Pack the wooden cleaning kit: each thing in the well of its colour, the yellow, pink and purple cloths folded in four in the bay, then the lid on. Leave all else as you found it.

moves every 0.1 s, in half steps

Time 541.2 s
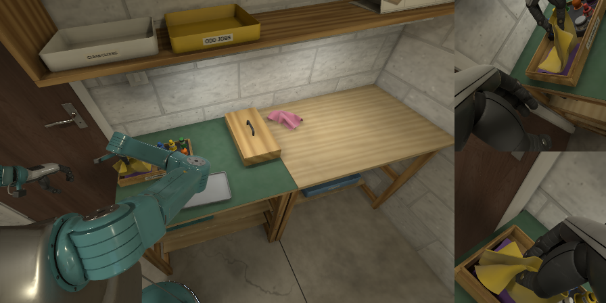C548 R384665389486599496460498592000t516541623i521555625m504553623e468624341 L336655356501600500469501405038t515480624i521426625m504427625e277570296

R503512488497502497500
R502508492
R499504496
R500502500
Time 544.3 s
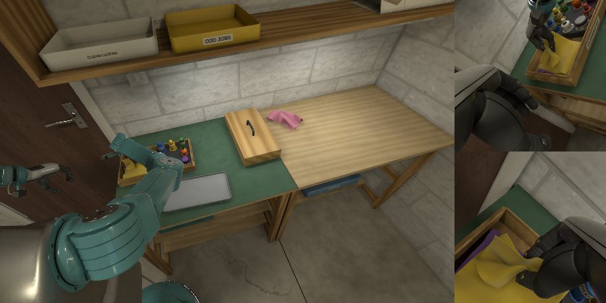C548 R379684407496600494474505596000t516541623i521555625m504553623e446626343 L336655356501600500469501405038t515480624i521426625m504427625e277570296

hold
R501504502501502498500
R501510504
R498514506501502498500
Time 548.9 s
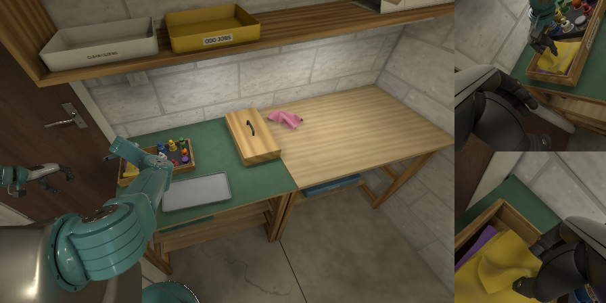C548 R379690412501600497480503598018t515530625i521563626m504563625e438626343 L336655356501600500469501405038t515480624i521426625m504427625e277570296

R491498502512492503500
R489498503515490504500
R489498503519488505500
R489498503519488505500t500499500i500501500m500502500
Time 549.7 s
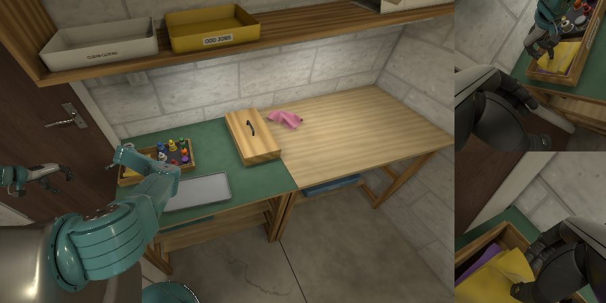C548 R373688414492598521464478591029t514525625i521569626m504569626e444630340 L336655356501600500469501405038t515480624i521426625m504427625e277570296

R484494506515486506500
R484494506515486506500
R486494507512486507500
R486494507512486507500
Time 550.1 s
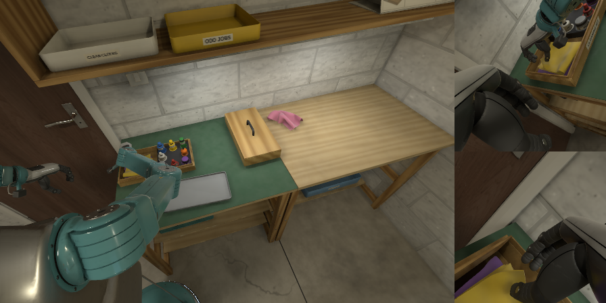C548 R369687416485594529456467583030t514525625i521569626m504569626e444631339 L336655356501600500469501405038t515480624i521426625m504427625e277570296

R485494508511488505500
R485494510509490505500
R482494512507492504500
R484494512507492504500
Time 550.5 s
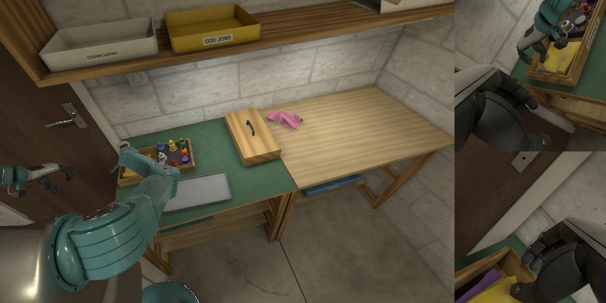C548 R366685418479592534451460578030t514525625i521569626m504569626e443631339 L336655356501600500469501405038t515480624i521426625m504427625e277570296

R485492510507492504500
R487490511505492503500
R490484508
R495478503498500499500
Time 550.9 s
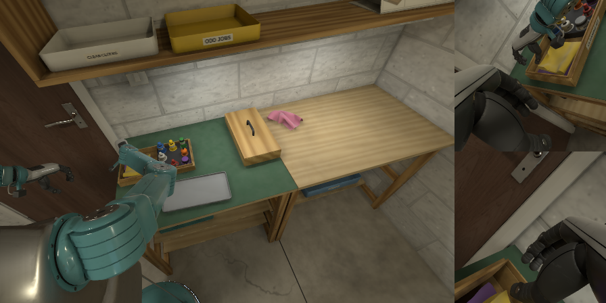C548 R363683420476590536449457574030t514525625i521569626m504569626e441630340 L336655356501600500469501405038t515480624i521426625m504427625e277570296

R502474501496504499500
R507474498497504497500
R513474491495506497500
R519472484493506496500e534484511
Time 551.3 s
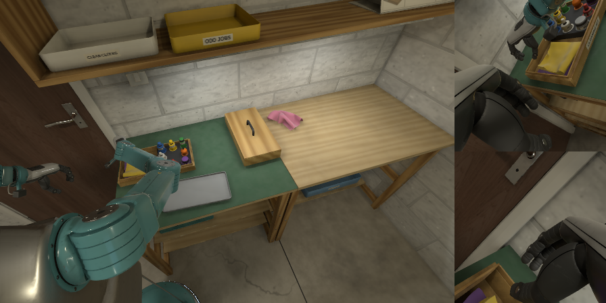C548 R365677419479592533451461578030t515525625i521569626m504569626e444628342 L336655356501600500469501405038t515480624i521426625m504427625e277570296

R527472478491508495500
R532472473489510495500
R534474472488510493500
R534474472488508493500
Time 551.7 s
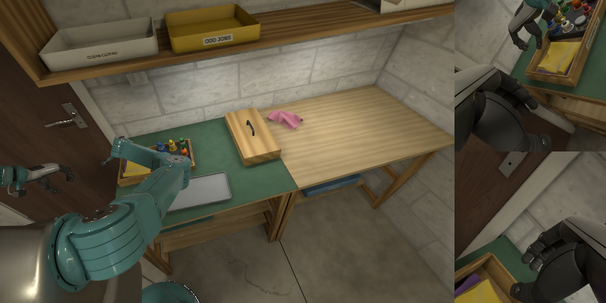C548 R372671413486595527455469584030t514525625i521569626m504569626e453625344 L336655356501600500469501405038t515480624i521426625m504427625e277570296

R532472471487508494500
R532472471487510494500
R532472471488510493500
R532474473488508493500
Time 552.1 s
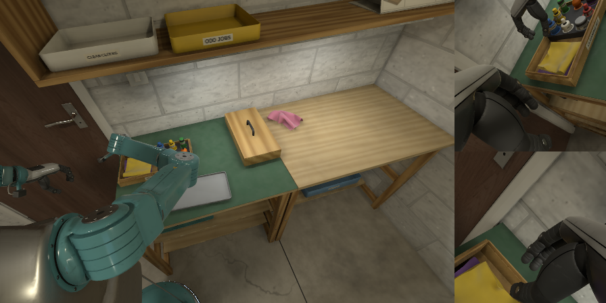C548 R380665407492598519459479589030t514525625i521569626m504569626e460622344 L336655356501600500469501405038t515480624i521426625m504427625e277570296

R524480481491506495500
R513490489495504497500
R507496496
hold
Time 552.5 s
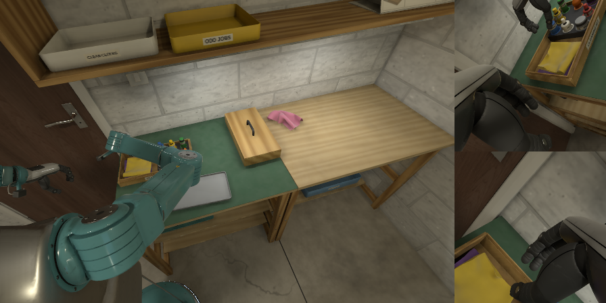C548 R383663404494599516461483591030t514525625i521569626m504569626e463621344 L336655356501600500469501405038t515480624i521426625m504427625e277570296

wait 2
R498500499 B500499500
B500496500
B500492500
B500487500
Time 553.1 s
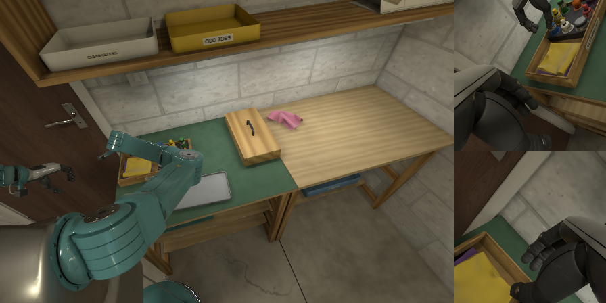C548 R384663405494599516461483591030t514525625i521569626m504569626e464621345 L338655356501600500469501405038t515480624i521426625m504427625e279570296

B500483500
B500479499
B499475499
B499471500
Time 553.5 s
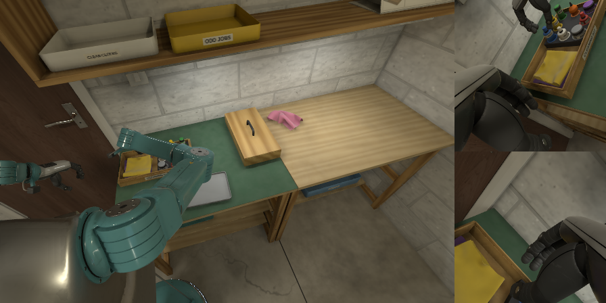C548 R393663407494599516461483591030t514525625i521569626m504569626e473621347 L347655359501600500469501405038t515480624i521426625m504427625e288570299

B499467500
B500463499
B500459499
B499456499
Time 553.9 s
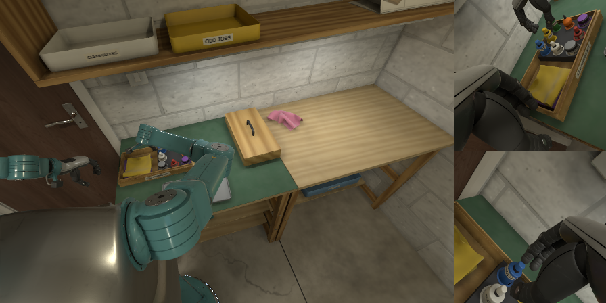C548 R409663412494599516462483591030t514525625i521569626m504569626e489621352 L363655364501600500468501405038t515480624i521426625m504427625e304570304

B499453499
B499449499
B499446500
B500444500
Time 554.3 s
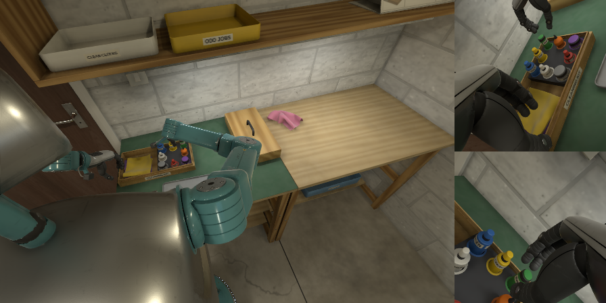C548 R431663418494599516462483591030t514525625i521569626m504569626e511621358 L385655370501600500468501405038t515480624i521426625m504427625e326570310

B500441499
B499438498
B499436499
B499434499
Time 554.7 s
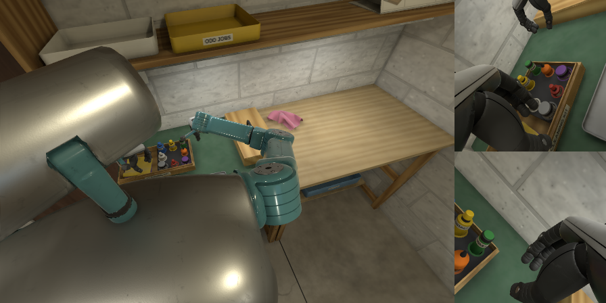C548 R459663426494598516462483591030t514525625i521569626m504569626e538621365 L412655378501600500468501405038t515480624i521426625m504427625e352570318

B499433499
B499431499
B499430499
B499428499
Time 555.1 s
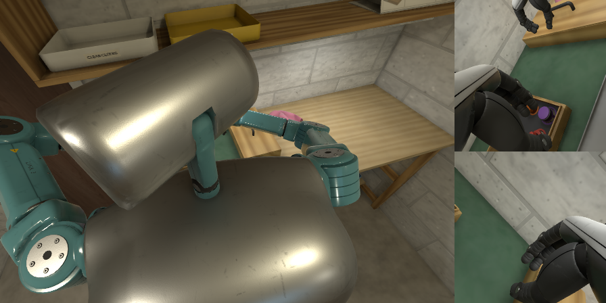C548 R489663434494599516462483591030t514525625i521569626m504569626e568621373 L442655386501600500468501405038t515480624i521426625m504427625e382570327

B499428499
B499427499
B498427499
B498427499
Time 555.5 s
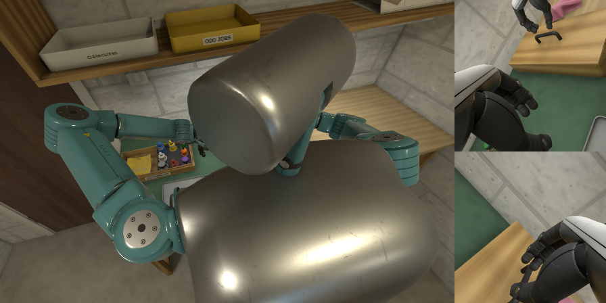C548 R521663443494599516463483591030t514525625i521569626m504569626e600621382 L474655395501600500467501405038t515480624i521426625m504427625e414570336

B499427498
B499427498
B499428499
B499429499
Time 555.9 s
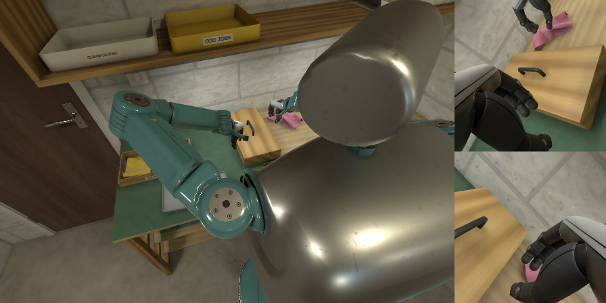C548 R553663452494599516463483591030t514525625i521569626m504569626e632621390 L506655404501600500467501406038t515480624i521426625m504427625e446570345

B499430499
B499432499
B499434499
B499436499
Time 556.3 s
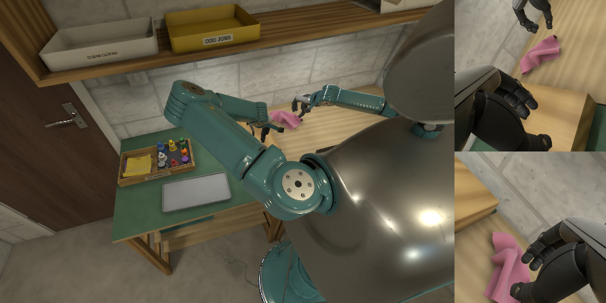C548 R584663460494599516463483591030t514525625i521569626m504569626e662621398 L536655412501600500467501406038t515480624i521426625m504427625e476570353

B499437499
B499439499
B499442499
B499446499
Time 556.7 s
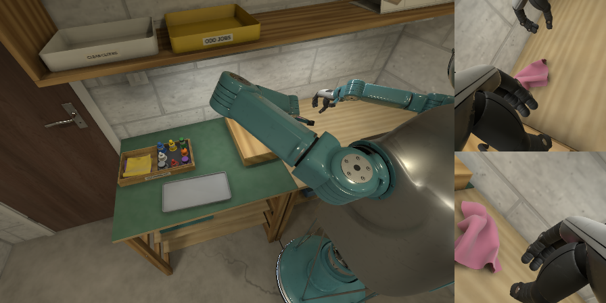C548 R611663467494599516464483592030t514525625i521569626m504569626e689621405 L563655419500600500466500406038t515480624i521426625m504427625e503570361

B500449499
B500451499
B499454499
B499458500
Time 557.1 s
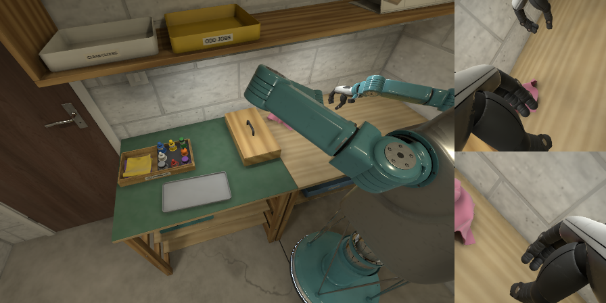C548 R633663472494599516464483592030t514525625i521569626m504569626e711621410 L585655425500600500466500406038t515480624i521426625m504427625e524570367

B499462500
B500465499
B500469499
B500473500
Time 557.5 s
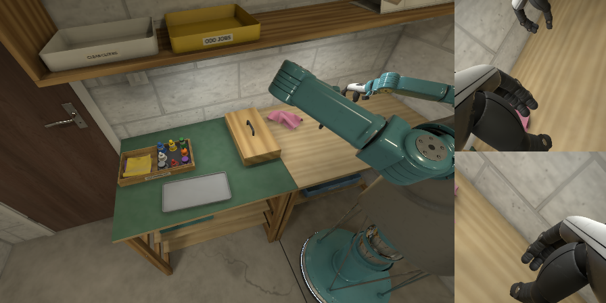C548 R648663476494599516464483592030t514525625i521569626m504569626e726621414 L600655429500600500466500406038t515480624i521426625m504427625e540570371

B499477500
B499482500
B500486500
B500490499
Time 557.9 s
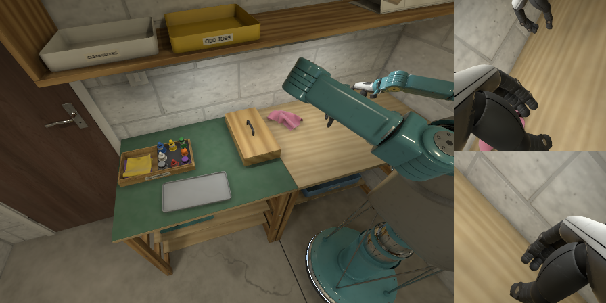C548 R657663478494598516464483592030t514525625i521569626m504569626e734621416 L609655431500600500466501406038t515480624i521426625m504427625e548570373

B500494499
hold
hold
hold
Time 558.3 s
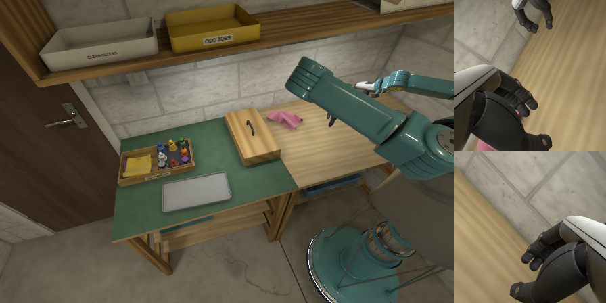C548 R658663479495598516464483592030t514525625i521569626m504569626e736621416 L610655432501600500466501406038t515480624i521426625m504427625e549570374

hold
hold
R498500499500498500500t501497500i500502500m500502500 L498502501502498501500t500496500i500504500m500504500
R496502499500496500500i500503500m500503500 L495504503502496501500i500502500m500501500e491516495
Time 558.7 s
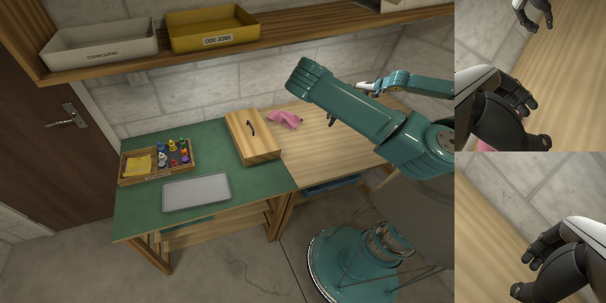C548 R658663479495599516464483592031t515524625i521569626m504570626e736621416 L610656432500600501466501406037t515479624i521427625m504427625e549570374

R495502497500492500500 L490508506504494499500t501489498i500507499m500503499e486528492
R491502494501490502500 L483514510506490500500t500499500i500501500m500501500e480540489
R488504493501486502500 L478518513511484499500t501493499i500505499m500503500e482540489
R484508491502480501500 L473524516513480499500t500504501i500499501m500501501e486542490
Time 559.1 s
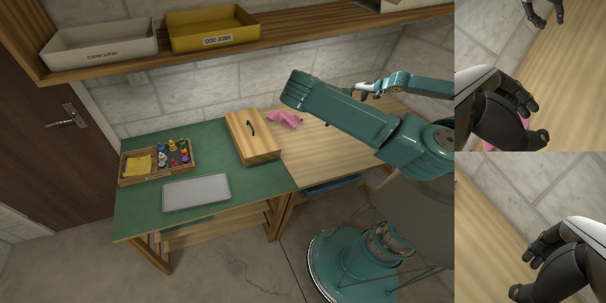C548 R656664477492598516457482588035t515522625i521572626m504572626e737621416 L607658434501600506474506404027t515473624i521432625m504430625e546577372

R482506491502478501500 L470526519515480500500t500498500i500502500m500501500
R480506490501476502500 L468528518515478500500t500504501i500498501
R480506490501476502500 L468530518515476500500i500499500
R482506491501476502500 L468528520515476500500
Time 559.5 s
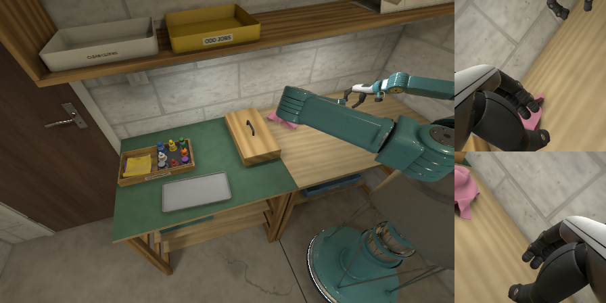C548 R652665475489598516442480579035t515522625i521572626m504572626e737620416 L600664438499599516490516402028t515474624i521431625m504431625e544587370

R482508491501476502500 L468528520516476500500
R480506490501476502500 L468530520516476500500
R480506490501476502500 L468530520515478500500
R480506489501476502500 L468530518515478498500
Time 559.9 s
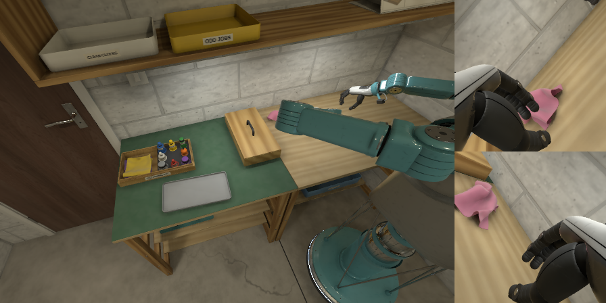C548 R647666473484598515429478567035t515522625i521572626m504572626e737619417 L593670443495596526507526404029t515475624i521431625m504431625e544597368

R482506491501478502500 L471526517515478500500e506532500
R484506491501480502500 L475524516512482501500e509526505
R488504493501484502500 L482520514510486501500e510522503
R491504495501490502500 L485514508508488500500
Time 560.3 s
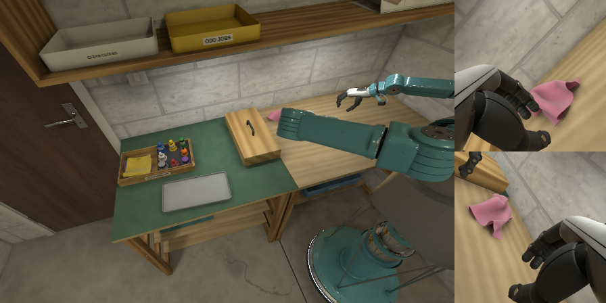C548 R644668471481597514421476556035t515522625i521572626m504572626e736618418 L587675447492594534520535409029t515475624i521431625m504431625e546603368

R495502497499494502500 L491508504504492499500
R497502497500496500500 L495504503
L497502503
L499500502502500501500
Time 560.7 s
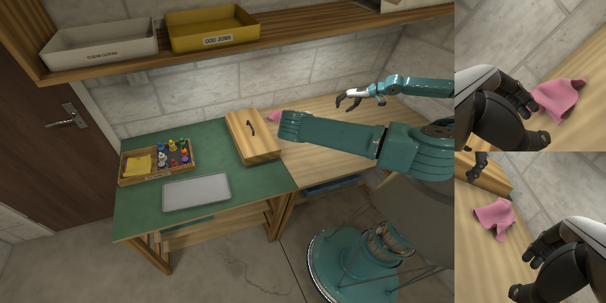C548 R643668471480597513419476553035t515522625i521572626m504572626e736617418 L585677448491593536524537410029t515475624i521431625m504431625e546604368

L500500500
hold
hold
R502500501498500501500t500497500i500502500m500502500 L501500502
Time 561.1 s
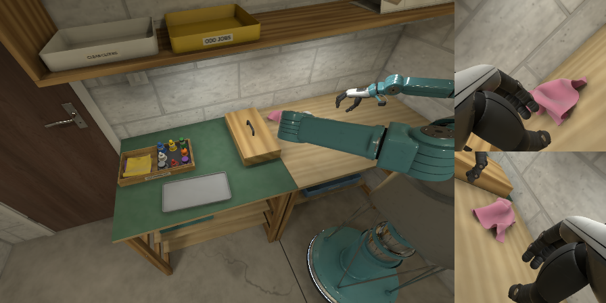C548 R643668471480597513419476553035t515522625i521572626m504572626e736617418 L585677448490593536524538410029t515475624i521431625m504431625e546605368

R504500499 L505502505500498500500
R509498498495502503500 L508504510502498501500
R513498497491504504500 L510504515504496501500
R517498498488506505500 L513506520506496500500
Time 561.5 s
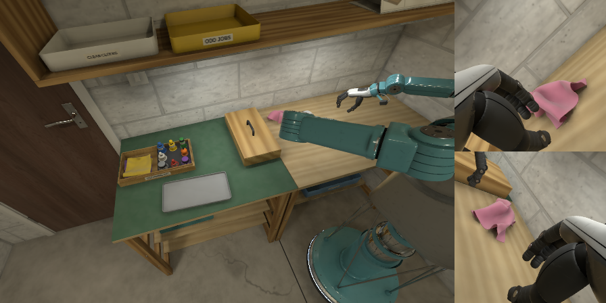C548 R644668470478597510420476555040t515519625i521574626m504574626e737617418 L587677450490592538525539411029t515475624i521431625m504431625e548606370

R521498497486506507500 L518508526506494500500
R524496496483506508500 L519510530506494502500
R526496495483506510500 L522510533508494500500
R528498495483506510500 L522510533508494500500e539518525
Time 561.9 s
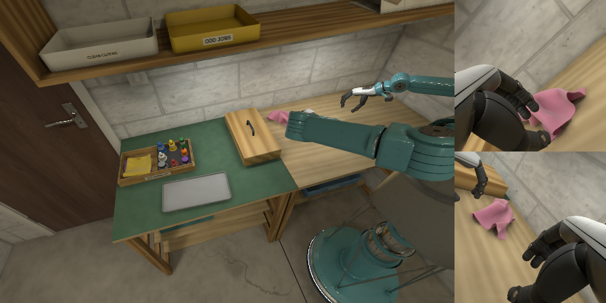C548 R649667469472596500424478562040t515519625i521574626m504574626e742616417 L591679456488590542529543415029t515475624i521431625m504431625e555610374

R528498495483506508500 L522510533508492500500e541516525
R526496495481506507500 L522510535508492500500
R527496493481508509500 L522512533508494502500
R527498493482508512500 L518510532510494503500
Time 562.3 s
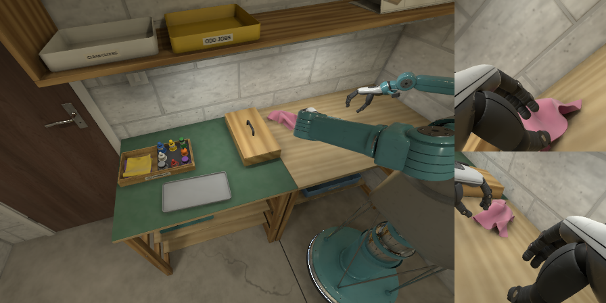C548 R655666468466593488429483568040t515519625i521574626m504574626e746616415 L595681464485587546533548419029t515475624i521431625m504431625e564614379

R527498493482508512500 L516512531508494500500
R527498493480508513500e522498489 L513514530508494500500
R525498492479510515500 L509514527508494500500
R523498492481510518500 L506514524506496500500
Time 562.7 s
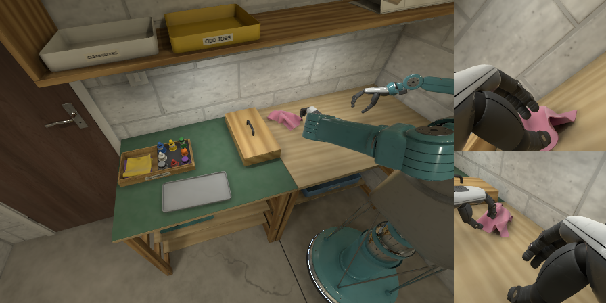C548 R660665466456587478435486575040t515519625i521574626m504574626e752616412 L598684471482584551536553424029t515475624i521431625m504431625e573619382

R523500490480510520500 L504512524506496502500
R523500490478512519500 L500514523506496502500
R522500489478512519500 L499514520
R518500488482510520500 L497514518504498499500
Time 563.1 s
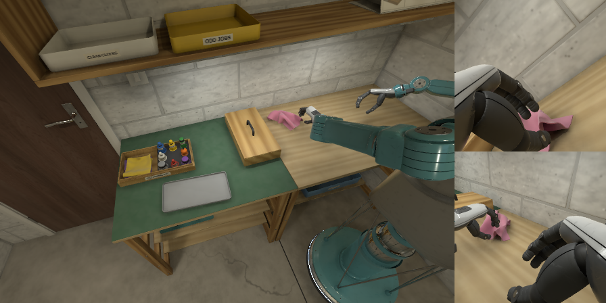C548 R665665463442576470444490582040t515519625i521574626m504574626e756619408 L598687476481583553538556426029t515475624i521431625m504431625e580622383

R517502490483510518500 L498512516504498499500
R514500493486508513500 L497510512504498501500
R510500494491506510500 L497506510504498501500
R505502495494502507500 L498504506
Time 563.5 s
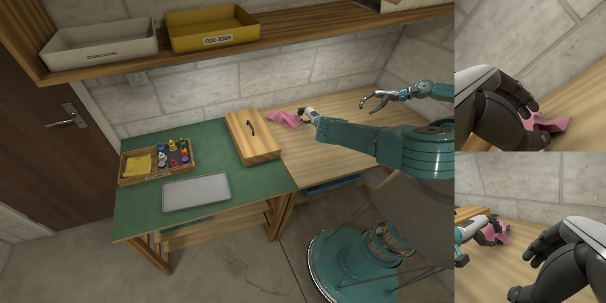C548 R667664461432566466450492586040t515519625i521574626m504574626e759622404 L597689479480581555539558429029t515475624i521431625m504431625e585625383

L501502504
R500500500498500501500
hold
hold
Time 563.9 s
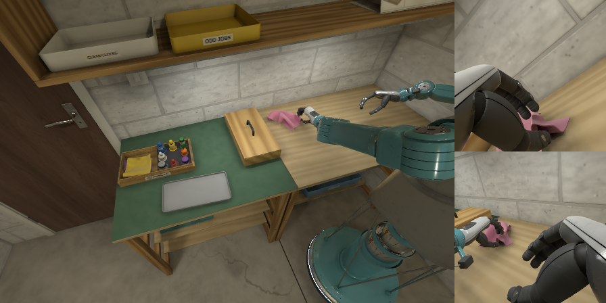C548 R668664461431564465450493586040t515519625i521574626m504574626e759622404 L598689479480581555539559429029t515475624i521431625m504431625e586625383

L498500501
L495502505
L493502511
L493502512t500499500i500502500m500502500
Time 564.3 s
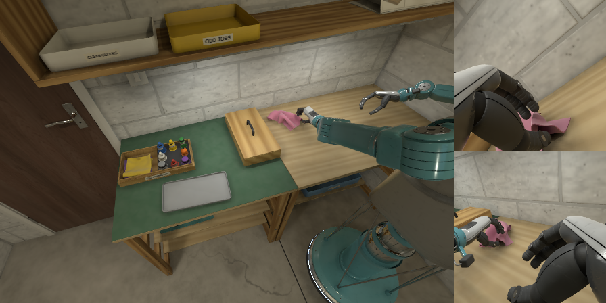C548 R667664461431564465450493586040t515519625i521574626m504574626e759622404 L596690481480581555539559429029t515475624i521431625m504431625e587625383

L493502512t500496499m500501500
L491502512t500499500m500501500
L490500514t500496499i500502499
L494500513t500501500i500501500
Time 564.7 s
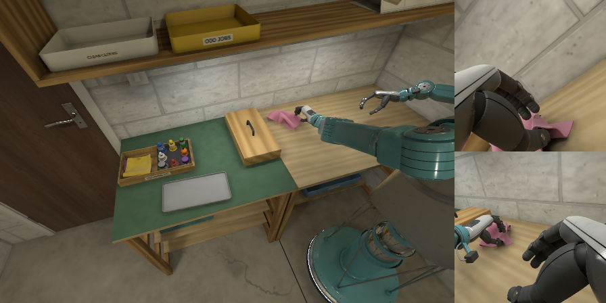C548 R667664461431564465450493586040t515519625i521574626m504574626e759622404 L595690483480581555539559429025t516473624i521433625m504432625e590625383

L494500513i500499500
L493502511t499500501i500501501m500502501
L496500507t500497500i500504500m500504500
L499498502t500496500m500505500
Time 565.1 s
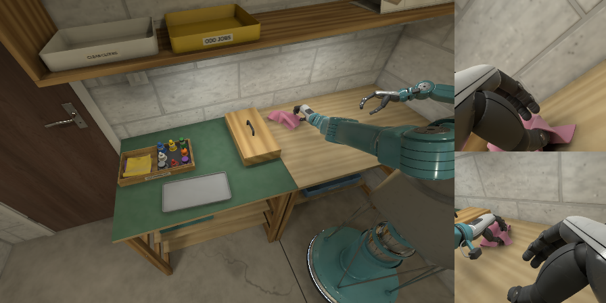C548 R668664461431564465450493586040t515519625i521574626m504574626e759622404 L593690486480581555539558429023t515472624i521434626m504434626e594626384

L503498497t500495500i500506500m500506500
L502500494i500505500m500505500
L501500496t500497500i500505500m500505500
L501500496t500496500i500506500m500505500
